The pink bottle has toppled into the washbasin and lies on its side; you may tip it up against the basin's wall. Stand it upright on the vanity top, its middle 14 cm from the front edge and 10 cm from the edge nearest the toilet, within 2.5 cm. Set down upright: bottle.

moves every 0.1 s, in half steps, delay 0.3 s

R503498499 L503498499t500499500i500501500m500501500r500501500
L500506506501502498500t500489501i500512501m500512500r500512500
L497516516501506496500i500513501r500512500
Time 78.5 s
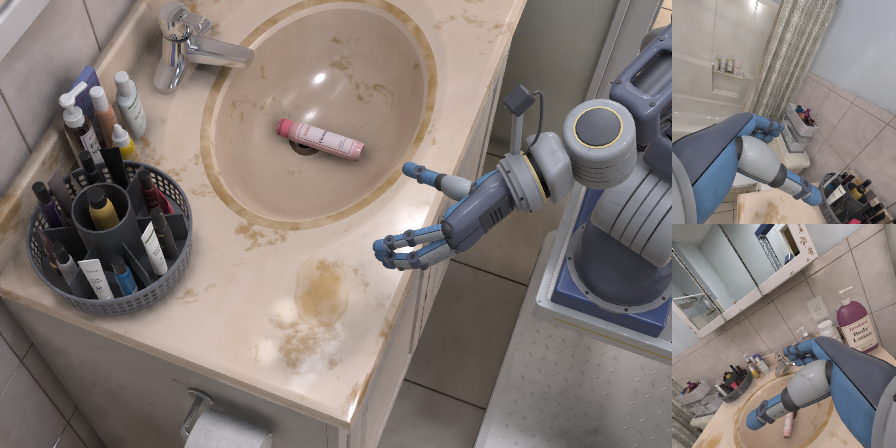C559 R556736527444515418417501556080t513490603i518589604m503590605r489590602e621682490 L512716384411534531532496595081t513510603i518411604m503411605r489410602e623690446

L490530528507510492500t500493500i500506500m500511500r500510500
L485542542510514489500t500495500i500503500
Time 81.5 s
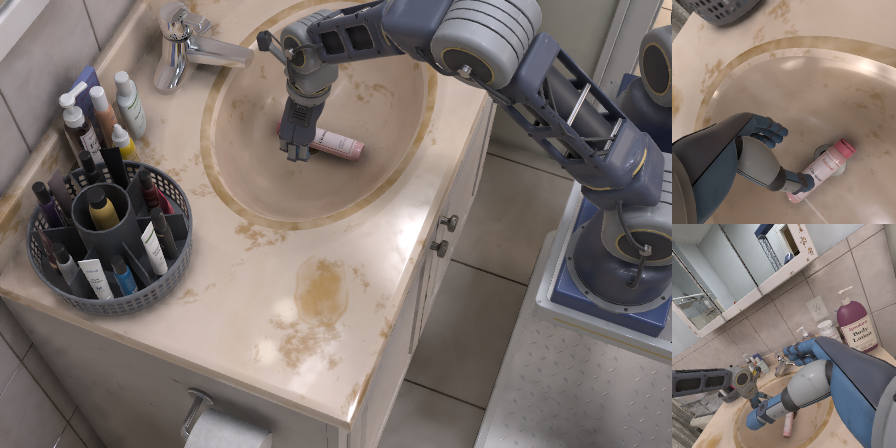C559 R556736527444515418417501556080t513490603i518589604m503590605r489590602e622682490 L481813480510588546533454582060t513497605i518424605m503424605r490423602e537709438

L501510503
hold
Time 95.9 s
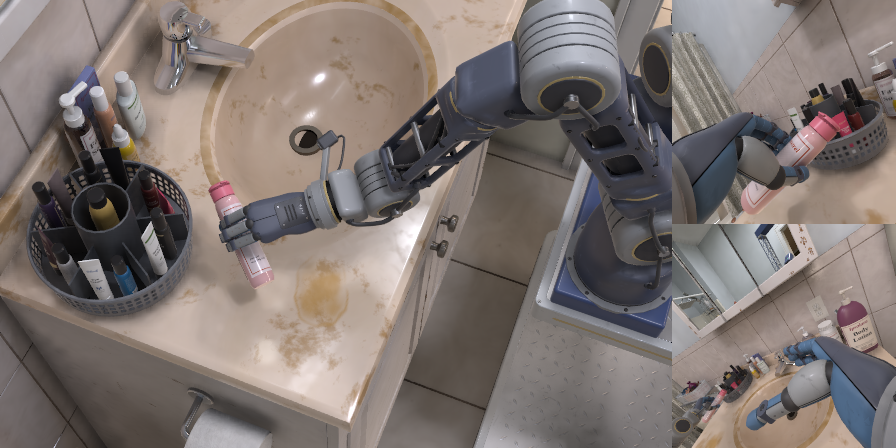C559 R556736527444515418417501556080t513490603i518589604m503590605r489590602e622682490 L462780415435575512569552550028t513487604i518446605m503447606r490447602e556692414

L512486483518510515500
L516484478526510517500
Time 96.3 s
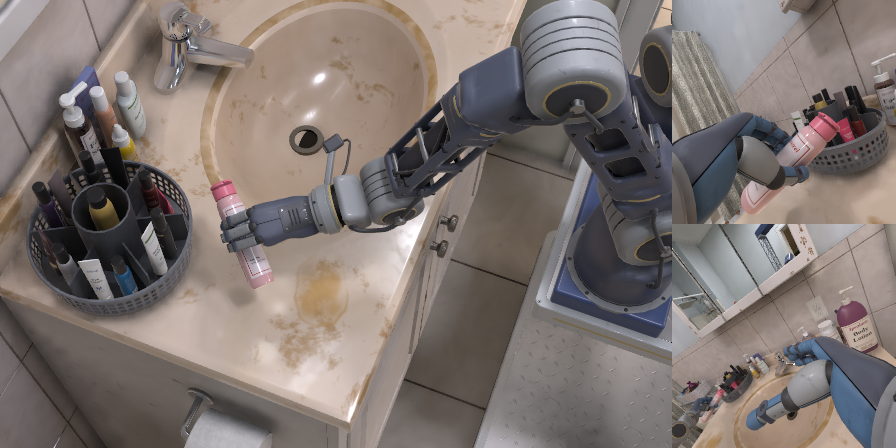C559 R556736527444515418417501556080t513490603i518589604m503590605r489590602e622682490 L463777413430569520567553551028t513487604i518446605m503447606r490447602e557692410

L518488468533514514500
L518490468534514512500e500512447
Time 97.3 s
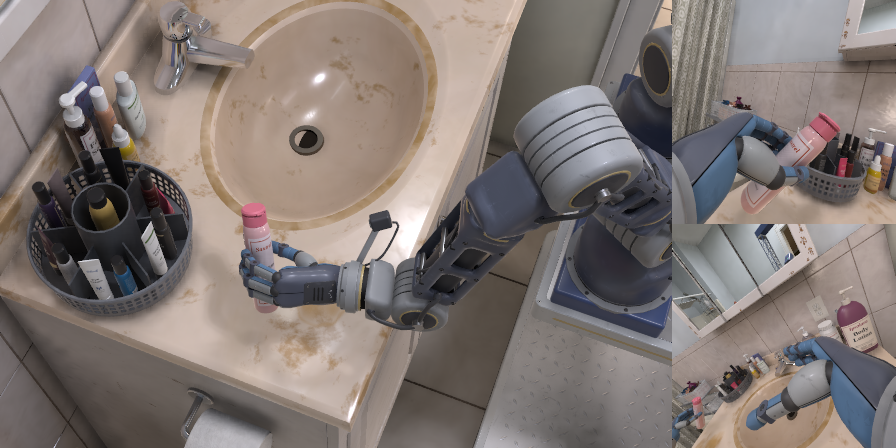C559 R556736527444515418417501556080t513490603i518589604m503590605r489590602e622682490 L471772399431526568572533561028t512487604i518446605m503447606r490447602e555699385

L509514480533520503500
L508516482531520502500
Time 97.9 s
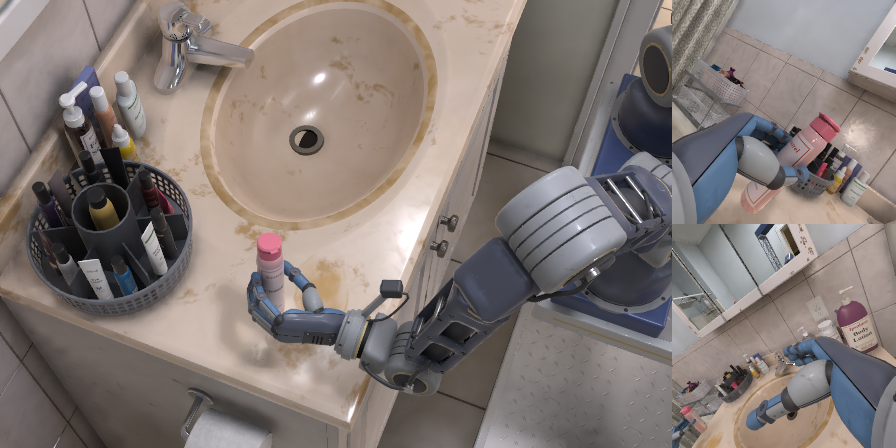C559 R556736527444515418417501556080t513490603i518589604m503590605r489590602e622682490 L474776393447496585584514553028t512487604i518446605m503446606r490447602e551711369

L505526491508502496500
L504520495
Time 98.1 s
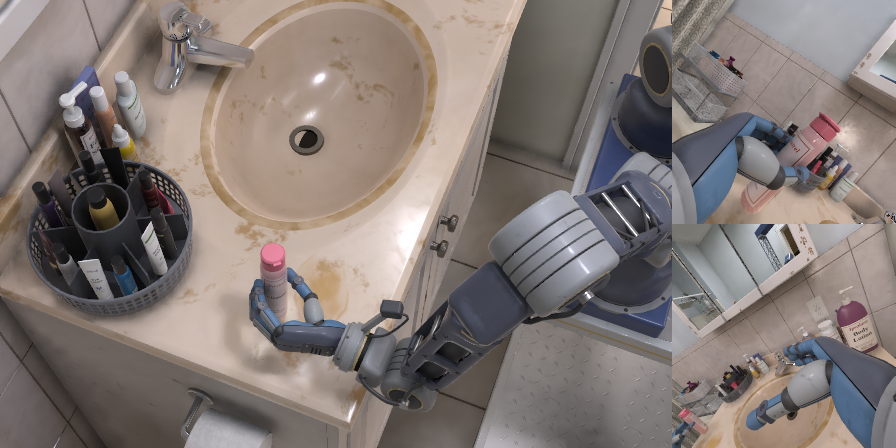C559 R556736527444515418417501556080t513490603i518589604m503590605r489590602e621682490 L475778392451491587586511550028t512487604i518446605m503446606r490447602e550713367

L503516499
L502510501
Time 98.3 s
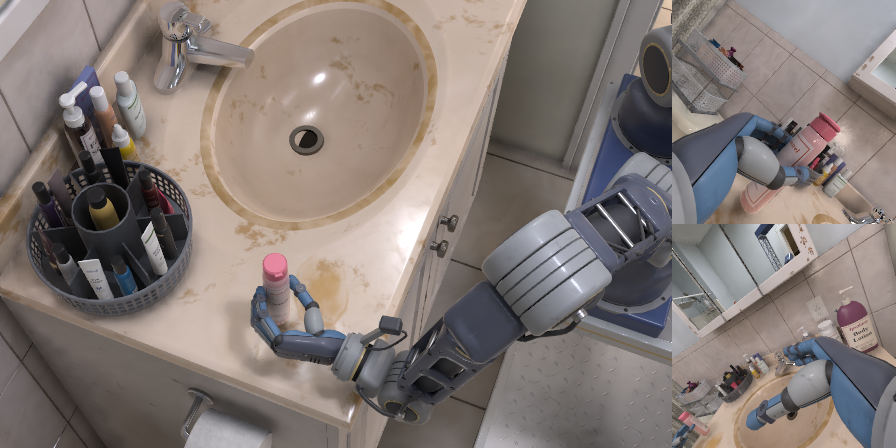C559 R556736527444515418417501556080t513490603i518589604m503590605r489590602e622682490 L475782391454486588588507547028t512487604i518446605m503446606r490447602e548718364

L502506501
hold
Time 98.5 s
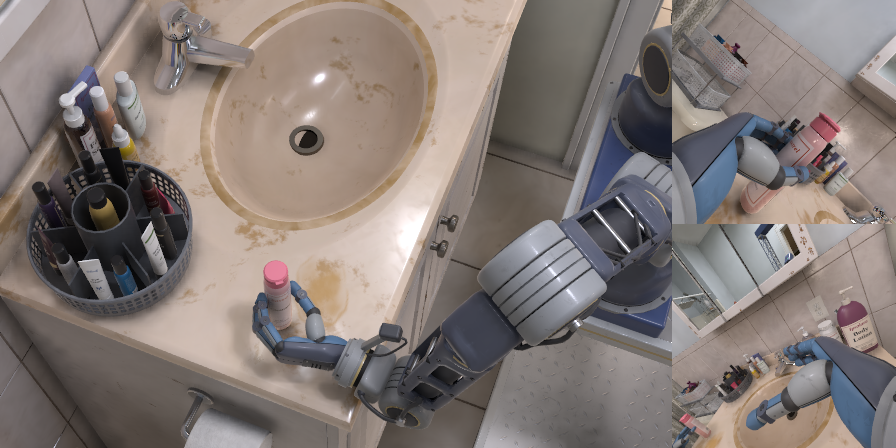C559 R556736527444515418417501556080t513490603i518589604m503590605r489590602e622682490 L475784390454485587588506547028t512487604i518446605m503446606r490447602e548720363

L503500499
hold
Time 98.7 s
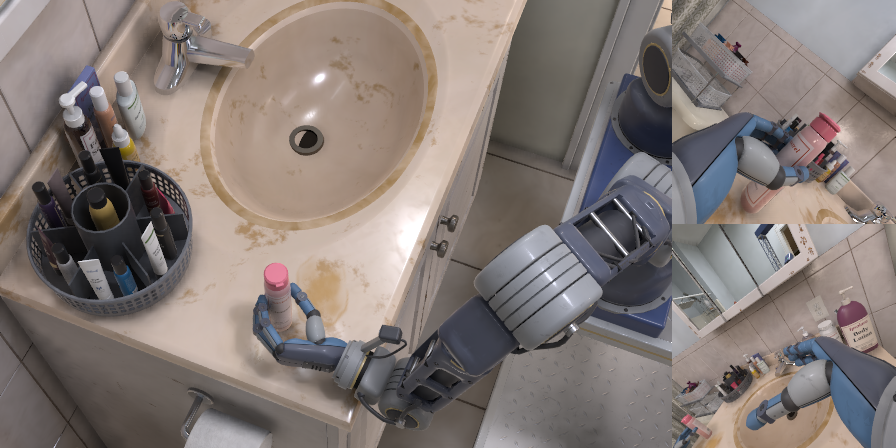C559 R556736527444515418417501556080t513490603i518589604m503590605r489590602e622682490 L475785391454485587588506547028t512487604i518446605m503446606r490447602e547721363

hold
Lt500489499i499505499m500504499r500502499
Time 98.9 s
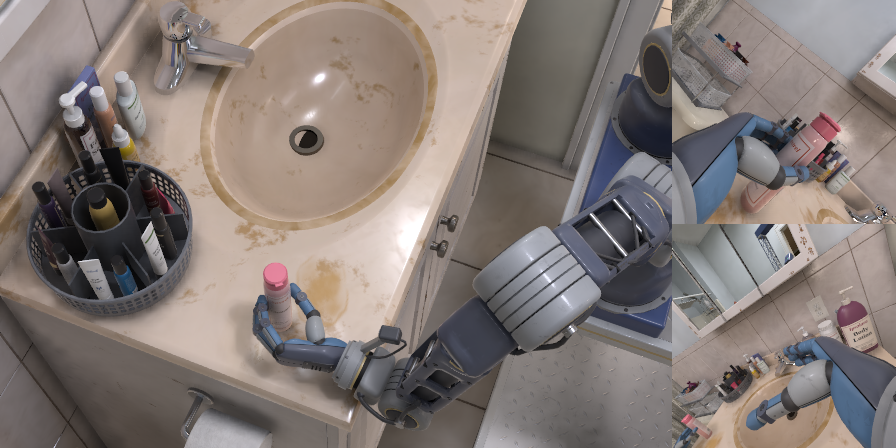C559 R556736527444515418417501556080t513490603i518589604m503590605r489590602e621682490 L475785391454485588588506547028t513487604i519446605m503446606r490447602e547721363

L505500498t499500500i500501500m500501500r500501500
Lt500502500i500498500m500498500r500498500
L503500497t500504500i500496500m500496500r500496500
L508500490t500508499i500486499m500489499r500488500
L514498479t500519499i500475499m500476499r500475500
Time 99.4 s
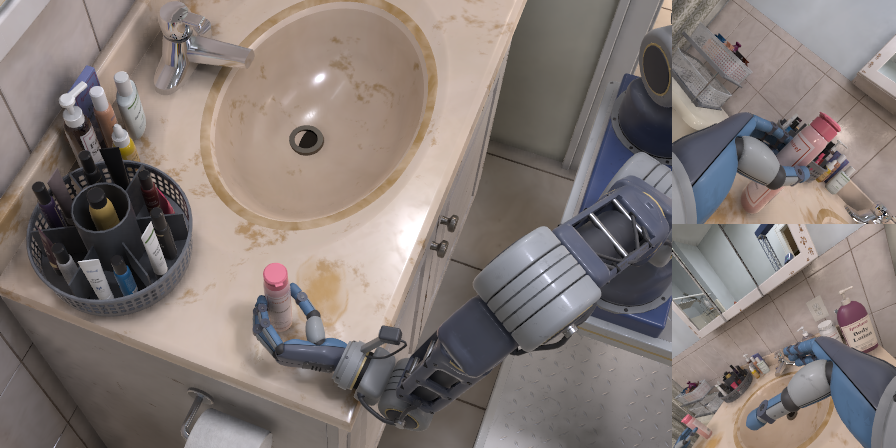C559 R556736527444515418417501556080t513490603i518589604m503590605r489590602e622682490 L476785390454485587588506547030t513488605i518445606m503446606r490446603e547721362

L521492463t500513500i500478500m500480500
L529482447t500506500i499487500m500485499r500485499
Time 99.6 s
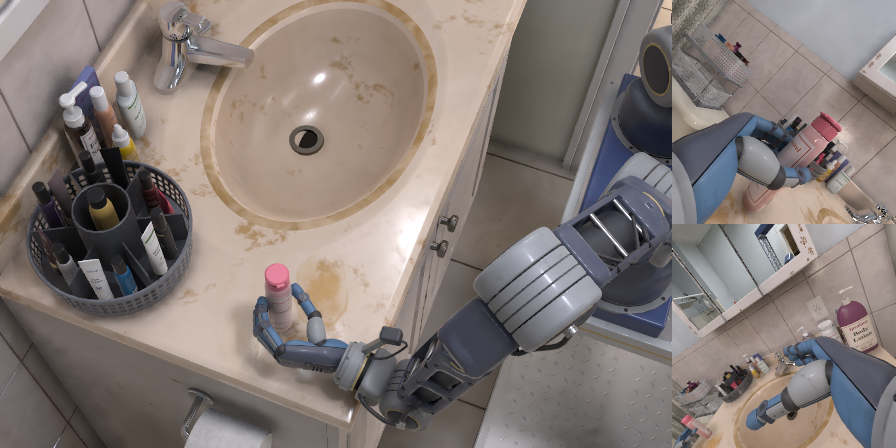C559 R556736527444515418417501556080t513490603i518589604m503590605r489590602e621682490 L476785390454486588588506547035t513490605i518443606m503443606r490444603e548721362

L536468434r500494499
L538456433t500498500
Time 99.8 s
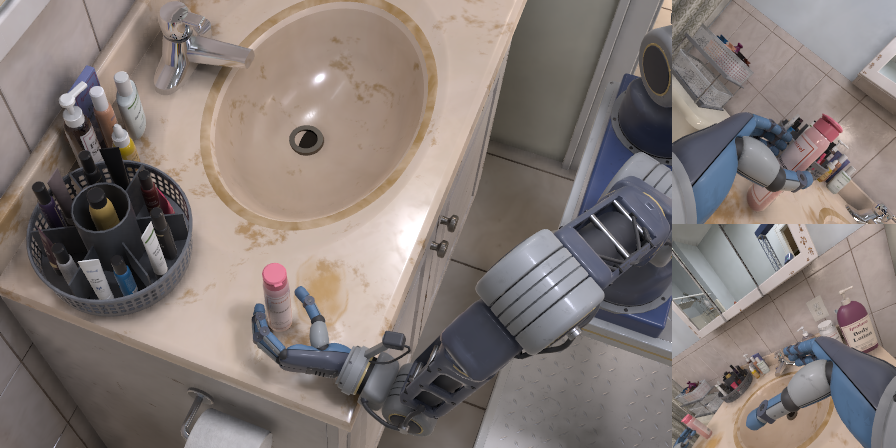C559 R556736527444515418417501556080t513490603i518589604m503590605r489590602e622682490 L477785387454485588588506547061t513501605i518427606m503429606r490428603e549720361

L533450442
L526452456
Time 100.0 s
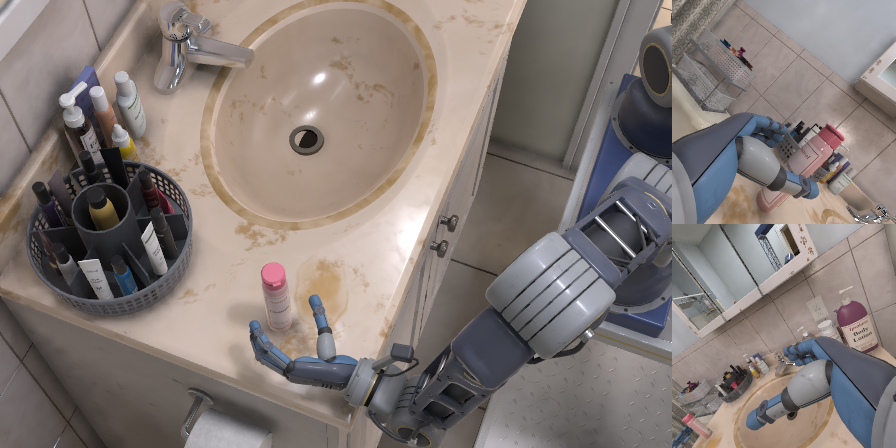C559 R556736527444515418417501556080t513490603i518589604m503590605r489590602e622682490 L481783381454486587588506547072t513504604i518419605m503421606r490420602e554718359

L518464472
L510478484
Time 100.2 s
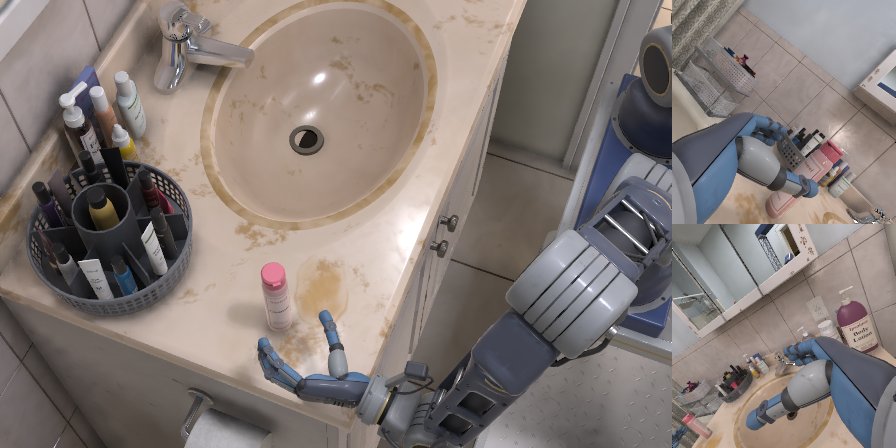C559 R556736527444515418417501556080t513490603i518589604m503590605r489590602e622682490 L484778374454486587588506547071t513503604i518419605m503419605r490419602e558714360

L505488493
hold
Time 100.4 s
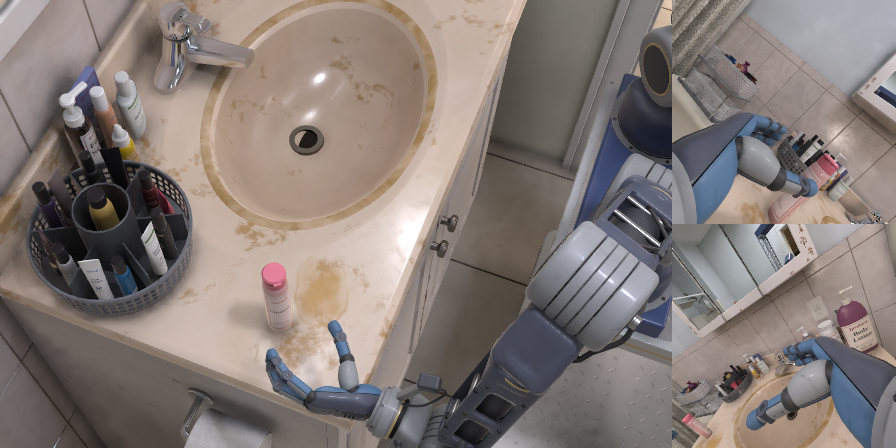C559 R556736527444515418417501556080t513490603i518589604m503590605r489590602e622682490 L487773370454486587588506547071t513502604i518419605m503419605r490419602e561712360

hold
hold
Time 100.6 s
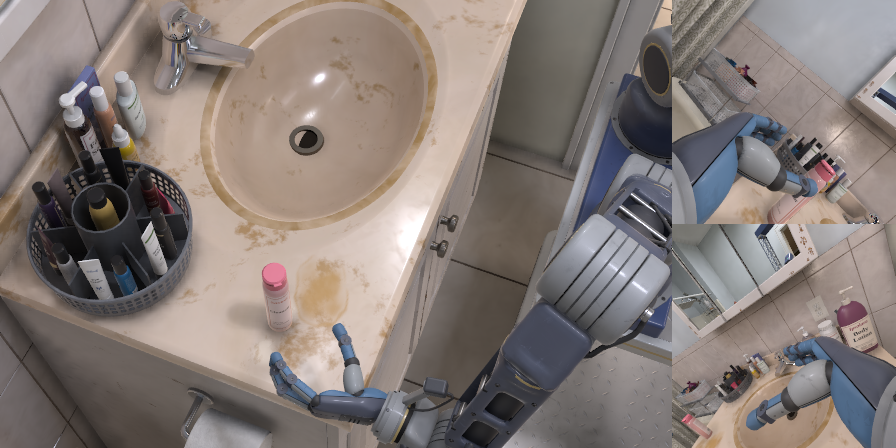C559 R556736527444515418417501556080t513490603i518589604m503590605r489590602e621682490 L487772368454486587588506547071t513502604i518419605m503419605r490419602e562711361

hold
hold
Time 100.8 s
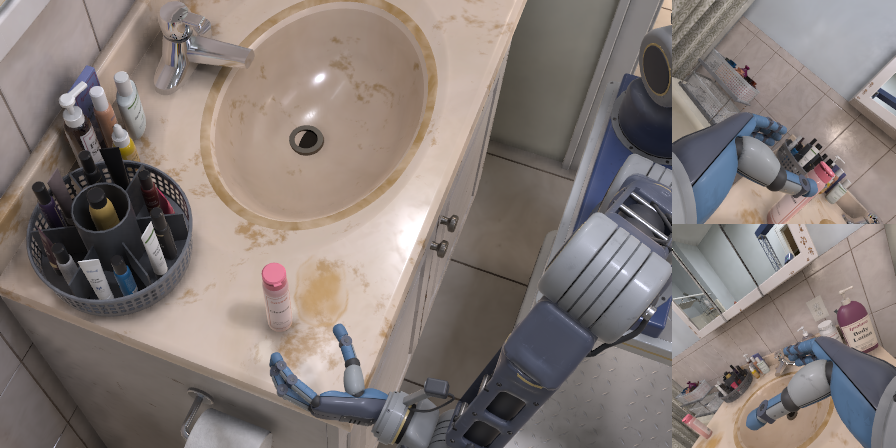C559 R556736527444515418417501556080t513490603i518589604m503590605r489590602e621682490 L487772368454486587588506547071t513502604i518419605m503419605r490419602e562711361

L502500501
L503500503
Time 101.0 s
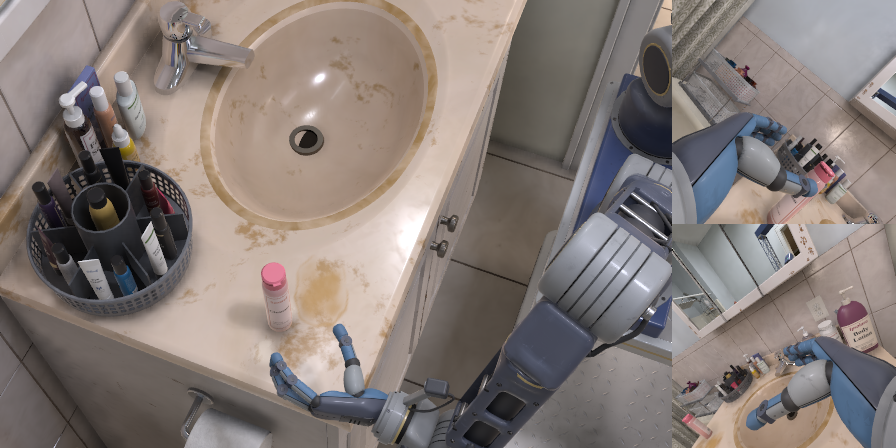C559 R556736527444515418417501556080t513490603i518589604m503590605r489590602e622682490 L487772368454486587588506547071t513502604i518419605m503419605r490419602e562711361

hold
hold
hold
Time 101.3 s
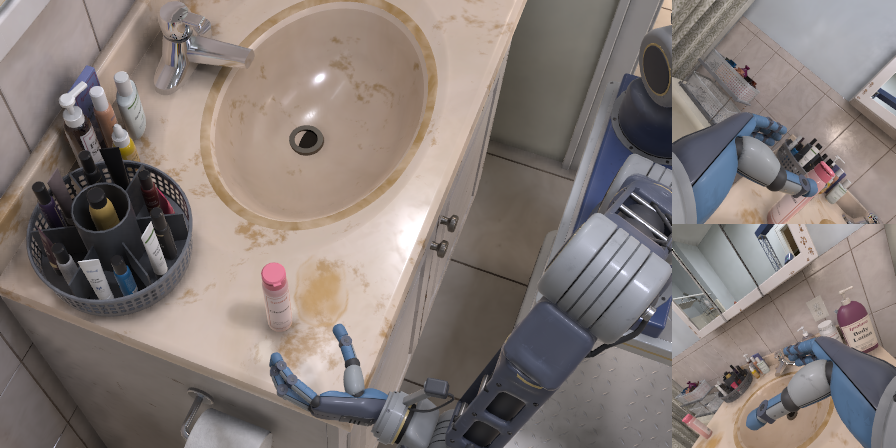C559 R556736527444515418417501556080t513490603i518589604m503590605r489590602e622682490 L487772368454486587588506547071t513502604i518419605m503419605r490419602e562711361

hold
hold
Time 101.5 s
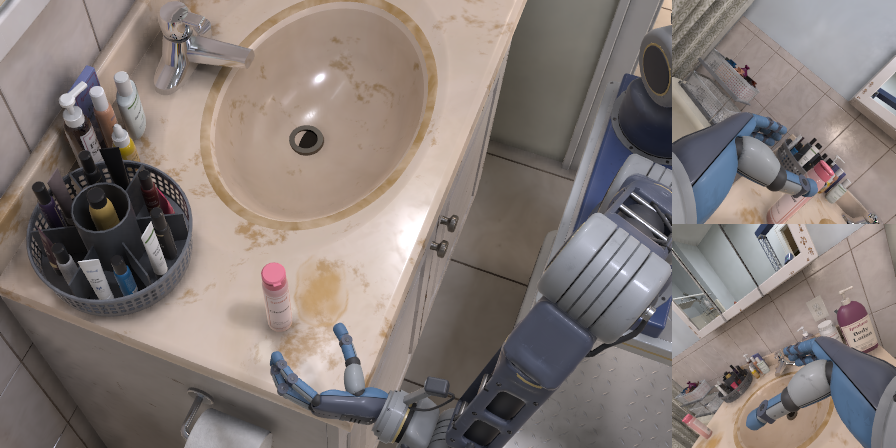C559 R556736527444515418417501556080t513490603i518589604m503590605r489590602e622682490 L487772369454486587588506547071t513502604i518419605m503419605r490419602e562711361

hold
hold
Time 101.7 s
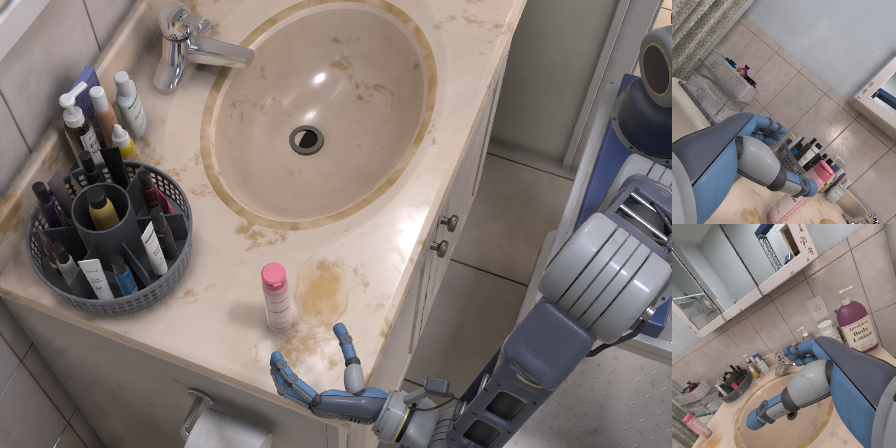C559 R556736527444515418417501556080t513490603i518589604m503590605r489590602e622682490 L487772369454486587588506547071t513502604i518419605m503419605r490419602e562711361

hold
hold
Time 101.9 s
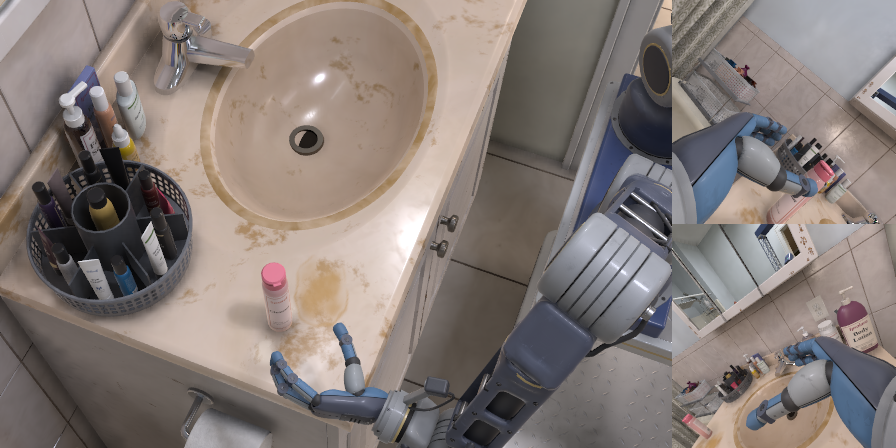C559 R556736527444515418417501556080t513490603i518589604m503590605r489590602e622682490 L487772369454486587588506547071t513502604i518419605m503419605r490419602e562711361

hold
hold
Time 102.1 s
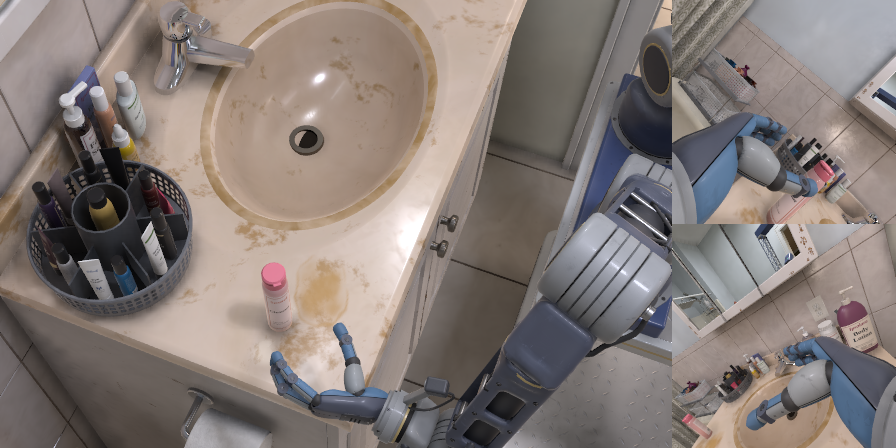C559 R556736527444515418417501556080t513490603i518589604m503590605r489590602e622682490 L487772369454486587588506547071t513502604i518419605m503419605r490419602e562711361

done
